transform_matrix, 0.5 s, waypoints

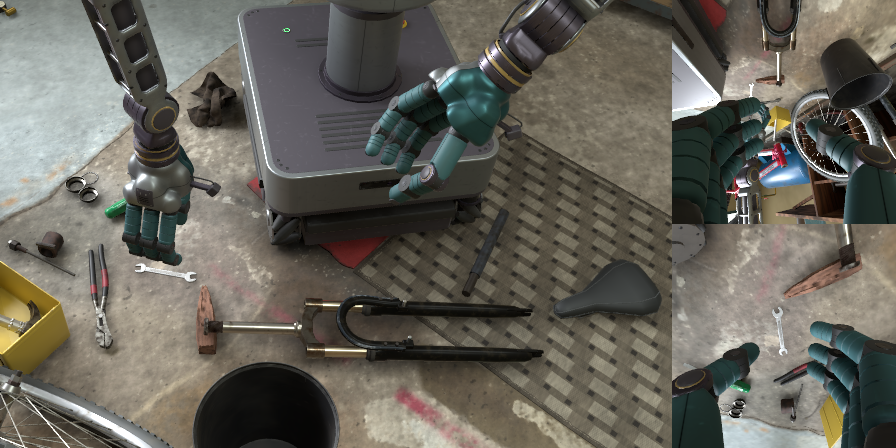R 340 -487 169, 2 -1 -100, 89 -46 2, 78, tips 0 -54 232, 37 52 235, 0 52 235, -37 52 235. L 536 -76 502, 2 -58 -81, 99 -11 11, 70, tips 0 50 232, 37 -48 235, 0 -48 235, -37 -47 234. Camera 1372 -421 1402, -62 18 -76, 20 98 7
right matrix: 0.460 0.888 0.017 0.340 0.888 -0.460 -0.012 -0.487 -0.003 0.020 -1.000 0.169; gripper: 0.078; thumb: 0.000 -0.054 0.232; index: 0.037 0.052 0.235; middle: 0.000 0.052 0.235; ring: -0.037 0.052 0.235
left matrix: 0.150 0.988 0.023 0.536 0.807 -0.109 -0.581 -0.076 -0.572 0.105 -0.814 0.502; gripper: 0.070; thumb: 0.000 0.050 0.232; index: 0.037 -0.048 0.235; middle: 0.000 -0.048 0.235; ring: -0.037 -0.047 0.234

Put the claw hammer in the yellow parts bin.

right matrix: 0.461 0.888 0.000 0.332 0.888 -0.461 0.005 -0.493 0.004 -0.002 -1.000 0.280; gripper: 0.080; thumb: 0.000 -0.056 0.233; index: 0.037 0.053 0.235; ring: -0.037 0.053 0.235
left matrix: 0.149 0.988 0.024 0.536 0.808 -0.108 -0.580 -0.076 -0.571 0.106 -0.814 0.502
